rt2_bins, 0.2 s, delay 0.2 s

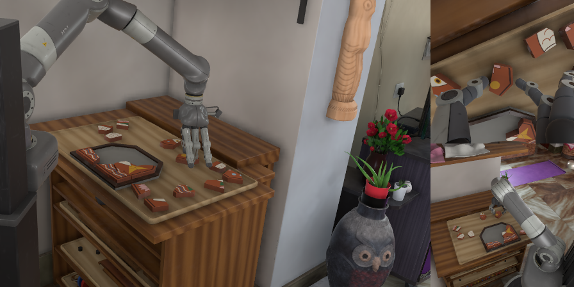R 492 -429 42, -4 -1 -100, -94 -34 4, 57, tips 0 -41 176, 30 122 160, 0 39 178, -30 124 158. Base. Camera -999 -486 706, 92 -2 -38, 3 -99 10

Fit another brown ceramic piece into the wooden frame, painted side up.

0 128 128 128 128 128 128 179 128 128 128 128 128 128 128 128 128 128 128 128 128 128 128
